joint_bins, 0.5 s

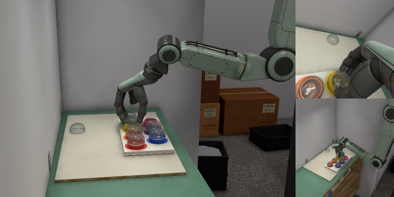R joints 17 0 104 -22 -74 38, 527 -199 71, 1 0 -100, 57 -82 0, 41, tips 19 25 149, 31 86 150, 8 86 150, -13 51 67. Torso joints 796. Base. Camera 906 919 464, -35 -90 -27, -93 36 1

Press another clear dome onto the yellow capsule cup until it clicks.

128 128 125 128 130 129 58 128 128 128 128 128 128 128 128 128 128 128 128 128 128 128 128
